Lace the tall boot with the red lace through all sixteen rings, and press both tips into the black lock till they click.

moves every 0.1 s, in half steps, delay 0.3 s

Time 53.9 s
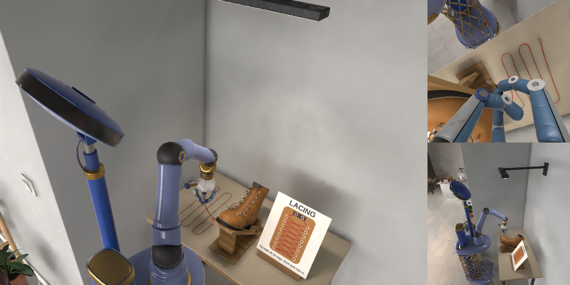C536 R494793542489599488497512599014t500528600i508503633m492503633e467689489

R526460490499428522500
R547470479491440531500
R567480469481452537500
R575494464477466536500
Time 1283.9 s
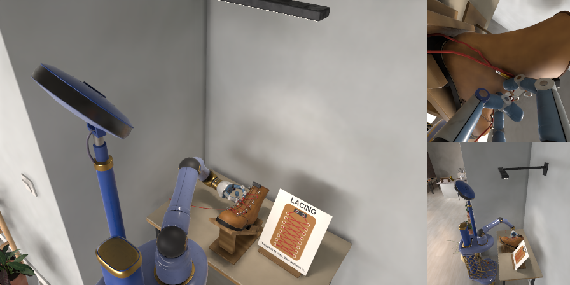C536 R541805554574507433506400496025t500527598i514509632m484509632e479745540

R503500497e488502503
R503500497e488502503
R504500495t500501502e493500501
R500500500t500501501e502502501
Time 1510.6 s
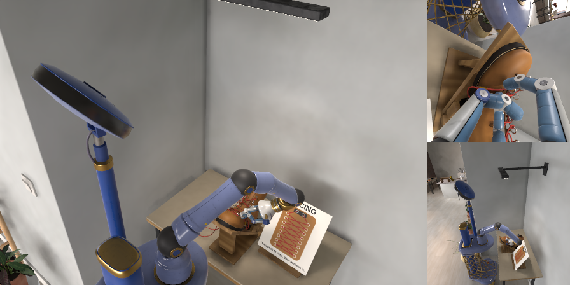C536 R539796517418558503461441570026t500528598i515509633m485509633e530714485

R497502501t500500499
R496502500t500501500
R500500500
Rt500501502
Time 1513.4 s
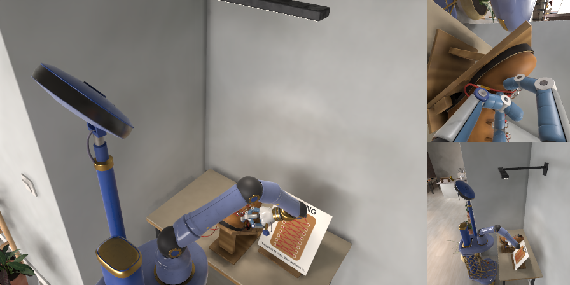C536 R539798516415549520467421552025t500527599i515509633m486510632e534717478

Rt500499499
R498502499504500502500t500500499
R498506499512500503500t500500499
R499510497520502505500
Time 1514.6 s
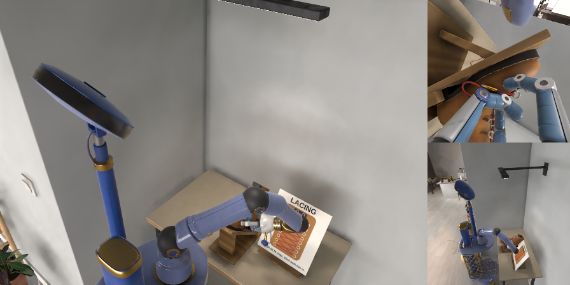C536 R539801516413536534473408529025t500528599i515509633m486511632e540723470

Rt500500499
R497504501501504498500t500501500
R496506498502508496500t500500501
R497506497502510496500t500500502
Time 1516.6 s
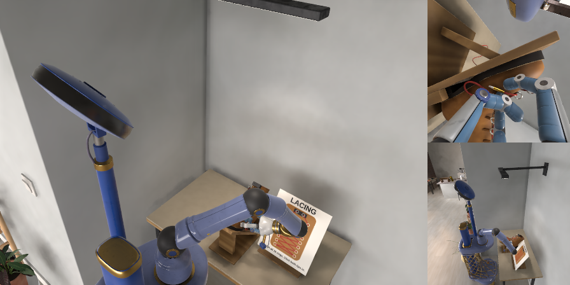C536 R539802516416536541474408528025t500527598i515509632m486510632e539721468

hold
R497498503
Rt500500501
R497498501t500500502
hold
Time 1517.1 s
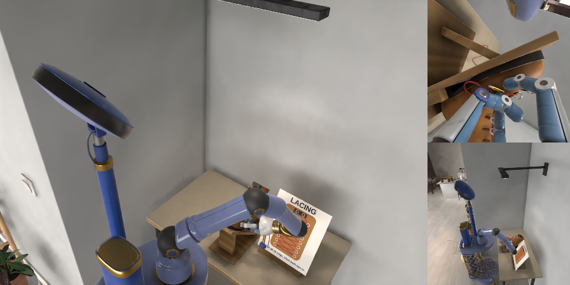C536 R539802516416537541474408528025t500528598i515508632m486510631e539721468

hold
Rt500499499
Ri496498501m503498501
hold
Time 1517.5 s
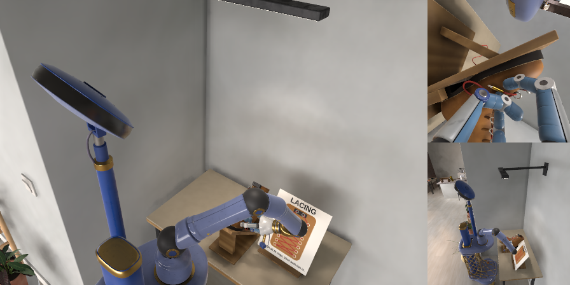C536 R539802516416537541474408528024t500527600i515508632m486509631e539721468

Rt500500499i497499501
Ri500500501m501499501
Ri502501501m499499501
Rt500500501i502501502
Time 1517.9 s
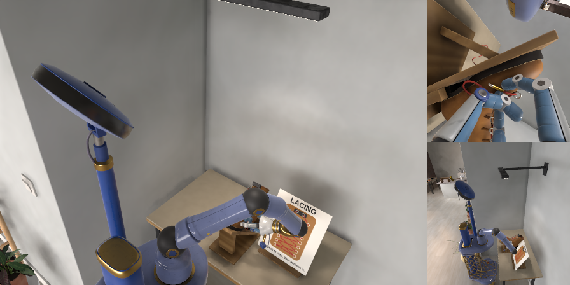C536 R539802516416537541474408528020t500527598i512506633m488507632e539721468

Rt500501502i503502502m498500502
hold
hold
hold
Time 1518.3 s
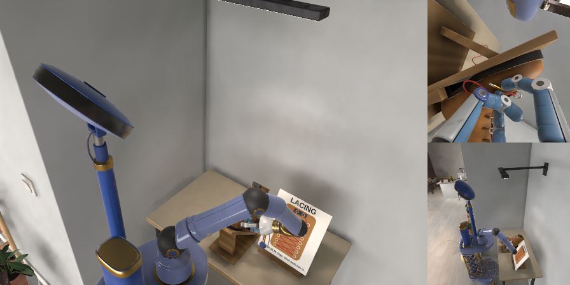C536 R539802516416537541474408528020t500527599i512506633m489507632e539721468

Rt500499499i496498501m503498501
hold
Rt500499499
Rt500500499i499500501
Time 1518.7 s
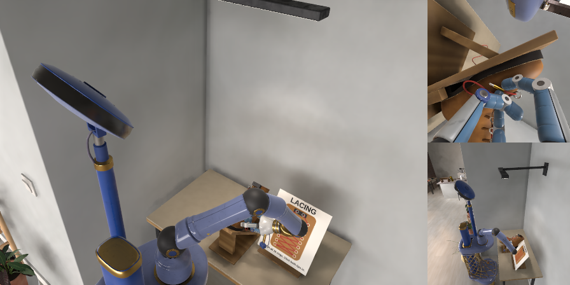C536 R539802516416537541474408528021t500528599i513507633m489507633e539721468

Ri502502502m499500502
Rt500500501i503502502
Rm498500502
hold
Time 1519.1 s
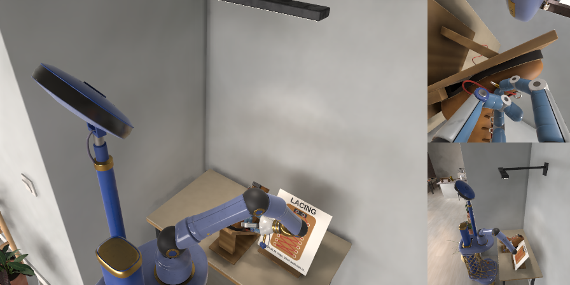C536 R539802516416537541474408528016t500527598i509505634m491505633e539721468

hold
Rt500500498i496498500m503498500
Ri495498499m504498500
hold
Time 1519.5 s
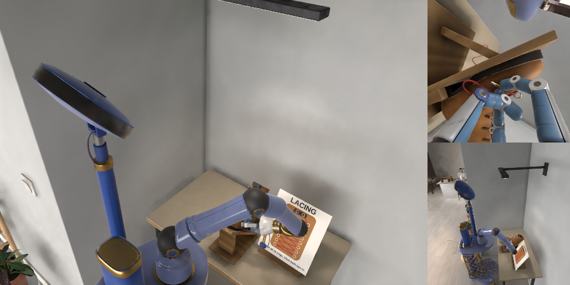C536 R539802516416537541474408528016t500527599i510505634m491505633e539721468

Ri498500499m503499500
Ri498500500m501499500
Rt500500501i498501500
hold
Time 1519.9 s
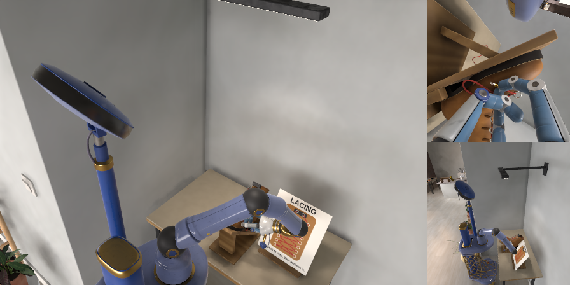C536 R539801516416536541474408528014t500527597i508503634m492505634e539721468

Rt500500502
Rt500501502
Rm500500501
hold
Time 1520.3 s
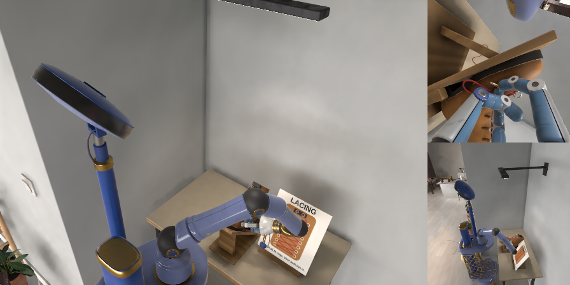C536 R539801516416536541474408528014t500527598i508503634m492505634e539721468

hold
R497500501
R500498500
R503496499
R505492498t500499499
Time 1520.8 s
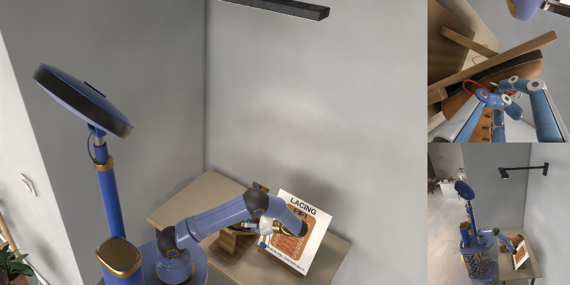C536 R539801516416536541474408528015t500528600i508504634m492505634e539721468

R508490497i498499500m501500500
R508490497t500500501i497499500m502499499
R505494498
Rt500500501
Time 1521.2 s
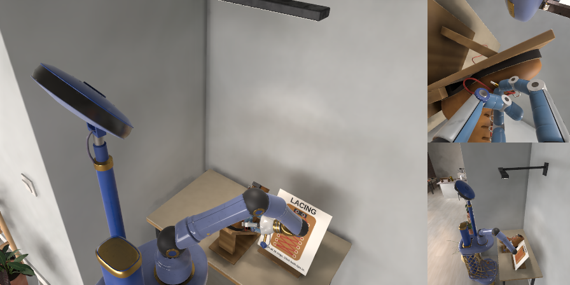C536 R540800515416537540473408529015t500527599i507504635m491505635e539721468

Rt500499499
hold
hold
Rt500500498i496498500m504499500
Ri493496495m505498499
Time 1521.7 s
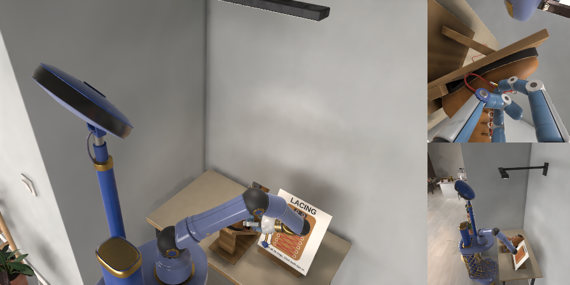C536 R541799515416537540474408529013t500527599i506503636m491504635e539721468

Rm505498498
Rt500500501i494498494m505499497
hold
Rt500501502i494500495
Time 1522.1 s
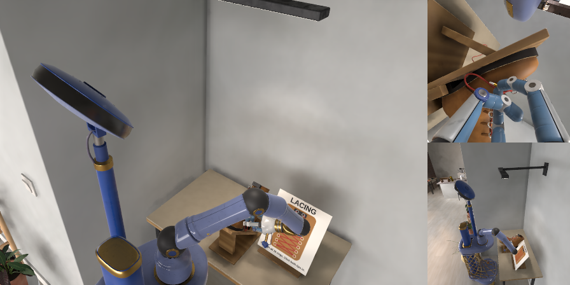C536 R541799515416537540474408529012t500527597i506501636m491503636e539721467

hold
hold
hold
R508490493496504485500
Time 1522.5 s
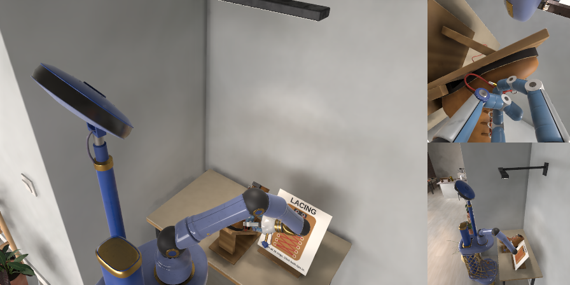C536 R541799515416537540474408529013t500528600i507502635m492502635e539721467

R518478484490508469500
R525464474483510455500
R531456470478512446500
R535450465475514443500
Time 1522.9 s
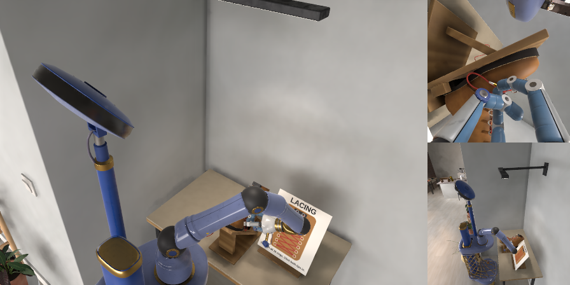C536 R543798513422547541465412533013t500528600i507502635m492503635e535715467

R535446461473512444500
R540438454468512450500
R544432452464512458500
R547428449462512459500
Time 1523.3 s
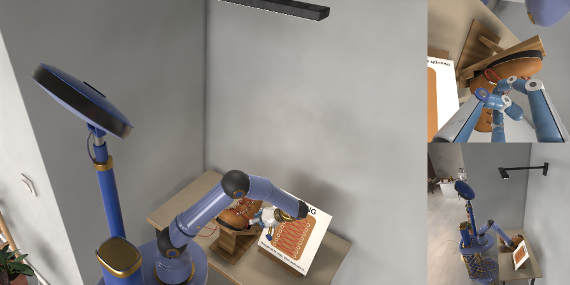C536 R551788506452580536439439551013t500528600i507502635m492503635e515695465

R545428448461512460500
R544430445461514460500
R546432442463512461500
R546438437475506467500
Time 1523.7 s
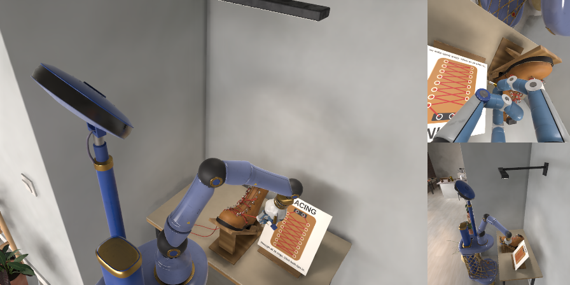C536 R561774494482597516431476568013t500528600i507502635m492503635e499686466

R546442433487502475500
R546446426495500478500
R544448426496498479500
R543448425497498477500
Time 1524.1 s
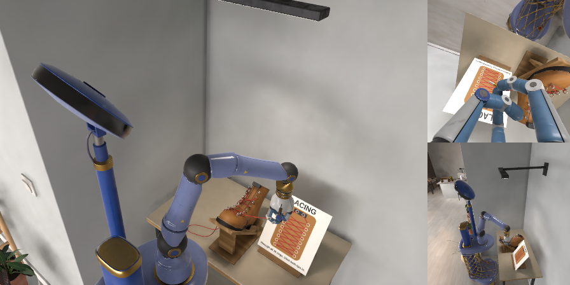C536 R571760480506600499434505575013t500528600i507502635m492502635e489683464

R543446425495498476500
R543448425495498476500
R543448425496498479500
R543448425496498479500
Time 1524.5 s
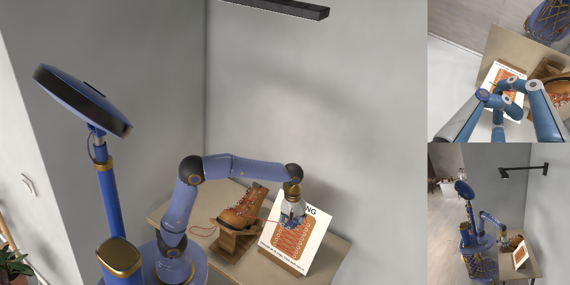C536 R582748462525597497435519573013t500528600i507502635m492502635e486682461

R542450422495498476500
R535456417495502478500
R529460412494508480500
R523466410490510482500
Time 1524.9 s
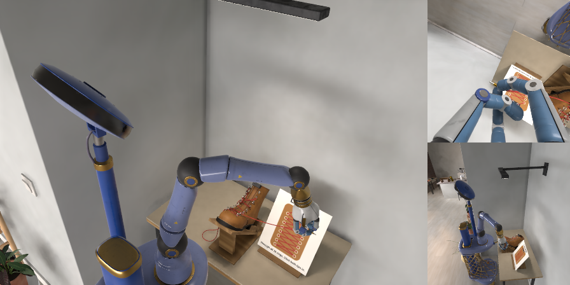C536 R590738448538592495437530572013t500528600i507502635m492502635e486682458

R519468408489512482500
R518468405490512482500
R519468403490512482500
R518470405490512482500
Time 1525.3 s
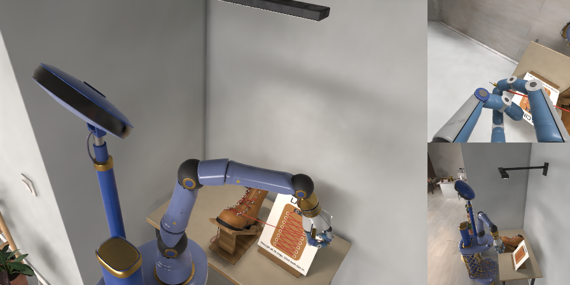C536 R596730429549586487446542573013t500528600i507502635m492503635e487682456

R519470408490514482500
R518470405490514482500
R518472405490512484500
R516472406488512483500
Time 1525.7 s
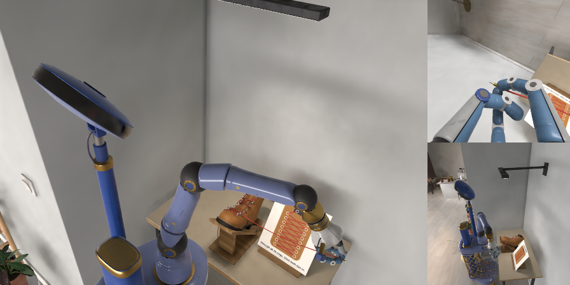C536 R600722405558578476461553575013t500528600i507502635m492502635e490683453

R511472406489512482500
R503474405490514484500
R493478403492514488500
R485484401492514490500
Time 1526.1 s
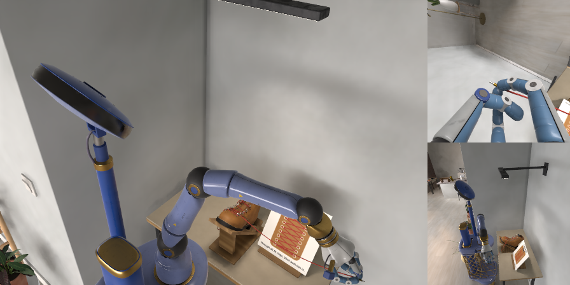C536 R603717387564569466472562574013t500528600i507502635m492502635e494685449

R481484401491516491500
R477484404491516491500
R477486404491514491500
R477486404493514492500
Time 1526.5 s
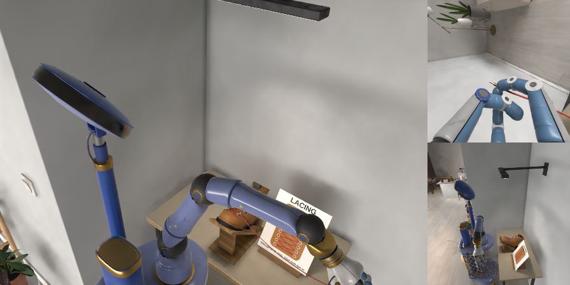C536 R601712366564562455484567572013t500528600i507502635m492502635e498687443

R478486402493516492500
R478486402491516491500
R479486405491514491500
R482488424492512494500
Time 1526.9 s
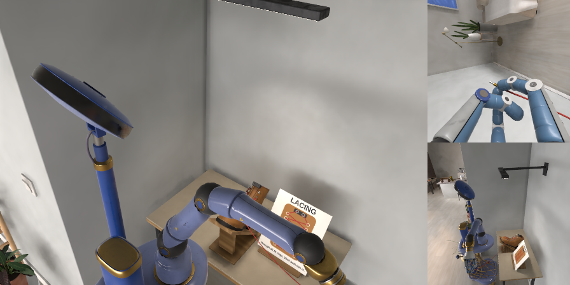C536 R595709342562556444497572569013t500528600i506502635m492502635e502690436

R487492446494510495500
R494494473
R498496490
hold
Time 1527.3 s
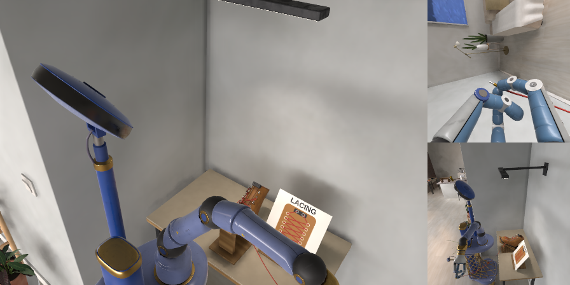C536 R592707328559551438505575566013t500528600i506502635m492502635e505695428

hold
hold
hold
hold
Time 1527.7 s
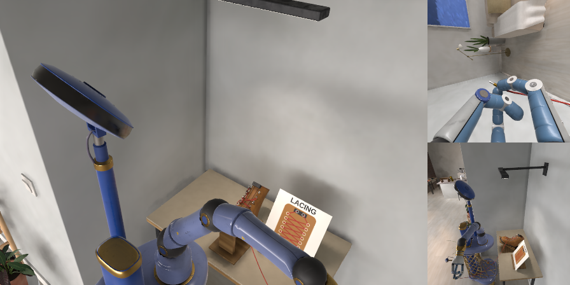C536 R592706327559550437506576565013t500528600i506502635m492502635e505695427

hold
hold
hold
hold
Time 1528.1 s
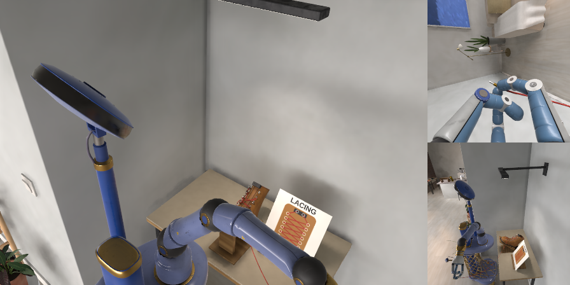C536 R592706327559550437506576565013t500528600i506502635m492502635e505695428

hold
hold
hold
hold
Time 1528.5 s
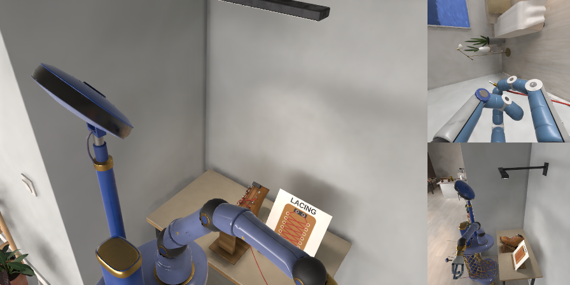C536 R592706327559550437506576565013t500528600i506502635m492502635e505695428

hold
hold
hold
hold
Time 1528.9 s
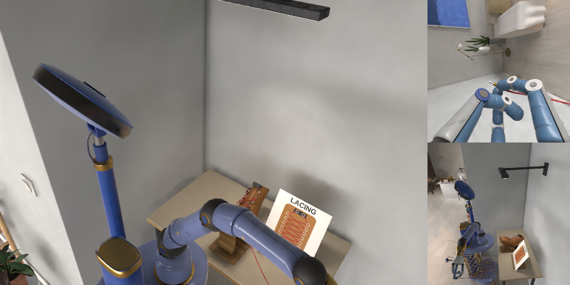C536 R592706327559550437506576565013t500528600i506502635m492502635e505695428

hold
R506496525505500498500
R512490551512500497500
R516482577517498497500
R521478590520498496500
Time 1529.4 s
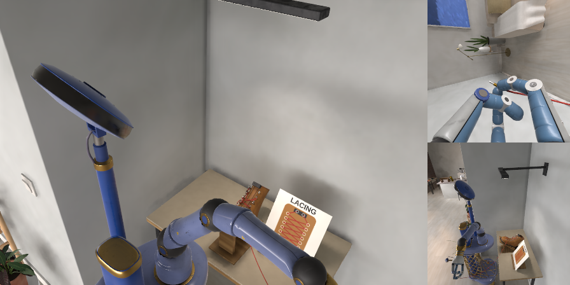C536 R592706329559551437506575566013t500528600i506502635m492502635e505695429

R523480596520498496500
R523480596521498496500
R523478596522498495500
R523478596522498495500
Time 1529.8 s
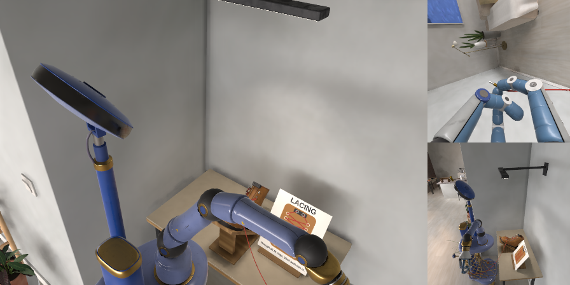C536 R596703347562556445508565575013t500528600i506502635m492502635e503691436

R522480598521498496500
R520480597521498496500
R519482599521498496500
R515486599521498496500
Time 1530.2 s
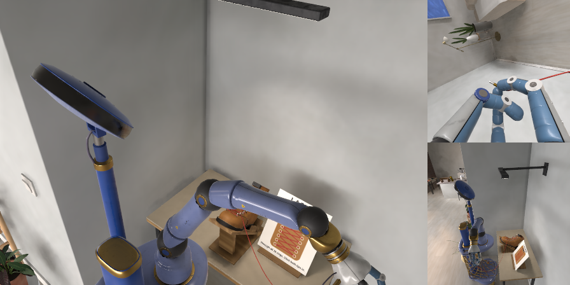C536 R601698368565561455509553585013t500528600i506502635m492502635e501688443

R510492601521498503500
R503498600519496506500
R501500601519496506500
R499502600518496508500
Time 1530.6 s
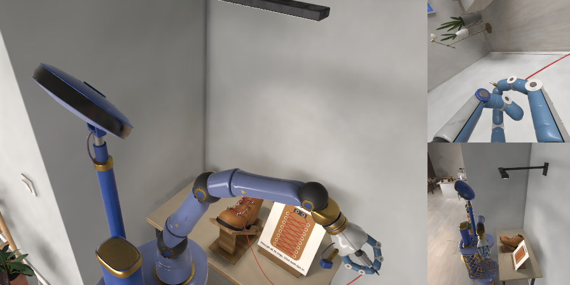C536 R604696389566566465509539592013t500528600i506502635m492502635e499686448

R499504600518496508500
R499504600518496508500
R499504600518496508500
R498504602518496508500
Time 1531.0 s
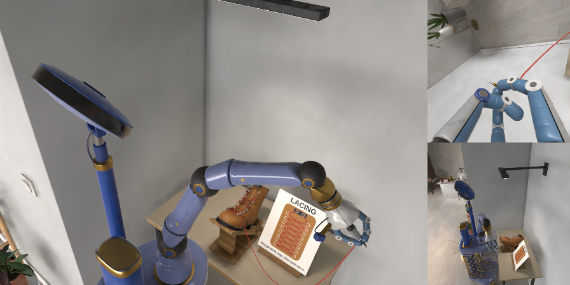C536 R604696411563573476505527596013t500528600i506502635m492502635e496685453

R497508599518496508500
R492516595520498509500
R487534586522514514500
R482554580525530522500
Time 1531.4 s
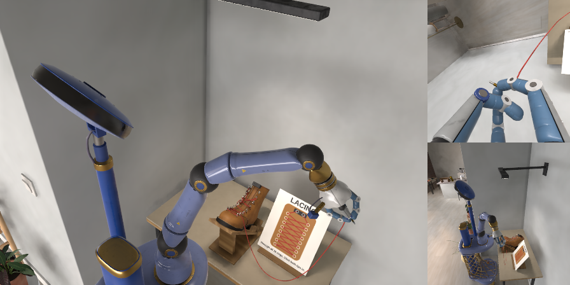C536 R604698433560579487502515599013t500528600i506502635m492502635e496684457

R479570567524540529500
R474576558524542529500
R473578556523542528500
R474578554523542528500
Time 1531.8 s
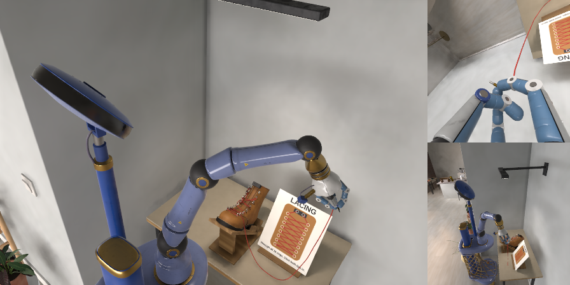C536 R600708450546588492519499598013t500528600i506502635m492502635e497685461

R472578553524542529500
R469578554523542528500
R464572550517548521500
R463568549512554517500e486496522
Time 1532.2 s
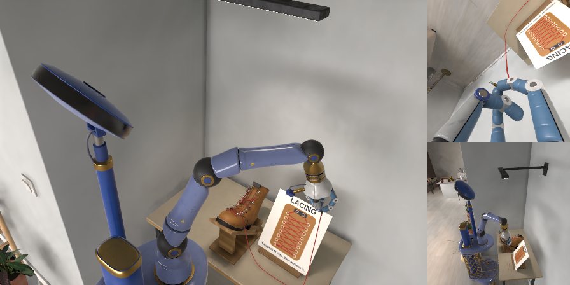C536 R592728463523597498554489584013t500528600i506502635m492502635e499686465

R457564547508558512500
R455564548506558511500
R455562546504558511500
R455562546504560511500
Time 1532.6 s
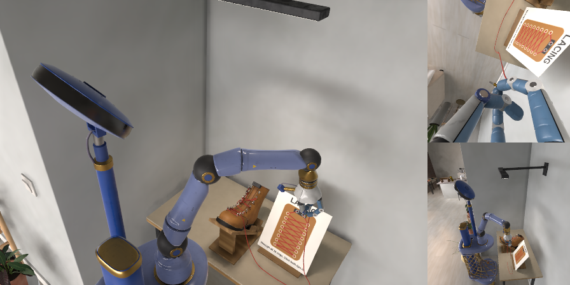C536 R585741473512599499580491559013t500528600i506502635m492502635e497685469

R455562546504560511500
R456560544505558509500
R465548535505546509500
R476532524504532506500
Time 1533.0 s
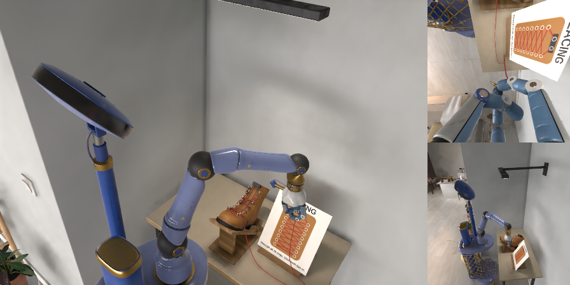C536 R575755483504600499598496519013t500528600i506502635m492502635e493684471

R488516512503516503500
hold
R500500500
R500500500500500500500
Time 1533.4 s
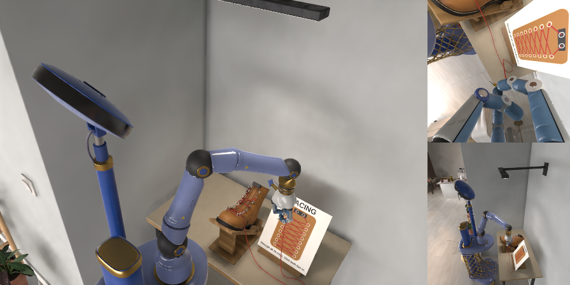C536 R570763488500600501600500494013t500528600i506502635m492502635e492684473

hold
hold
hold
R490512513495514502500
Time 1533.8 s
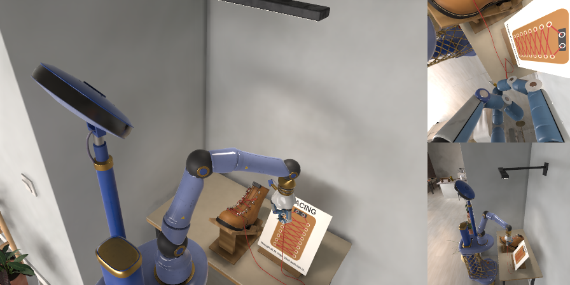C536 R570763488500600501600500494013t500528600i506502635m492502635e492684473

R478526530489528504500
R469540545485542504500
R461548553482552505500
R457552557481556507500
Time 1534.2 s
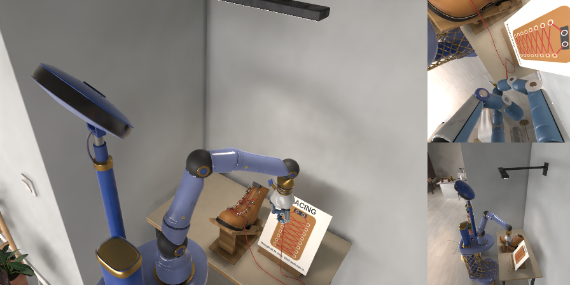C536 R567766491498600497599502484013t500528600i506502635m492502635e492685474

R456550559479554508500
R451548561477540512500
R445544563476524515500
R441538563475512517500
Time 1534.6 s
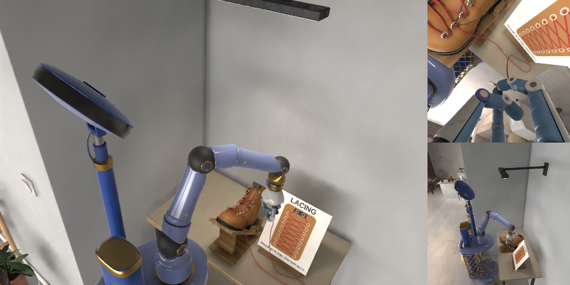C536 R557777504488598484583501444013t500528600i506502635m492502635e494688484

R440530561477504518500
R443522553485500513500
R449516545
R452512538
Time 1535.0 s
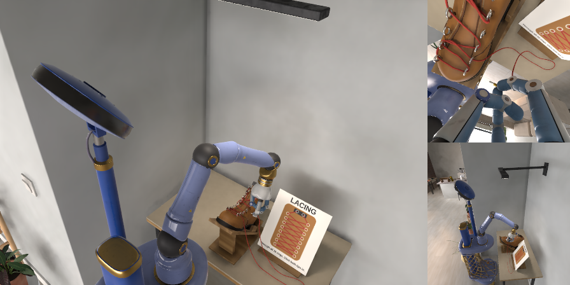C536 R546784516476592470578500438013t500528600i506502635m492502635e497694497

R453508536500500500500
R451500531497500503500
R450492524493500506500
R446484513490500508500
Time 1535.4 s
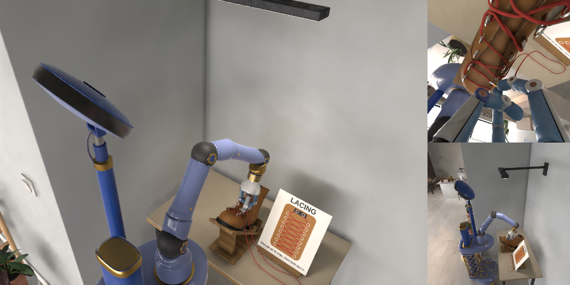C536 R535787525474591467578500438013t500528600i506502635m492502635e493695501

R448484509489500510500
R449496516492500507500
R452510529
R453520531510502493500
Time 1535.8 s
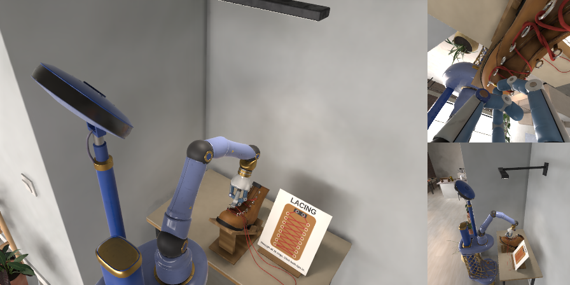C536 R524784528469587461579500438013t500528600i506502635m492502635e490695502

R455526528523502484500
R452530520536500473500
R450532519544500465500
R450532519545500463500
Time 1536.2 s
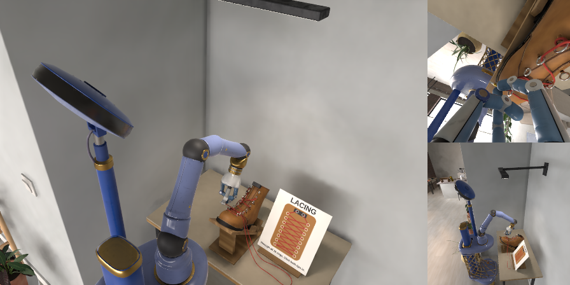C536 R514789534473590466578500438013t500528600i506502635m492502635e485693501

R445530524541500468500
R433524536526500481500
R422518546512500492500
R417516553
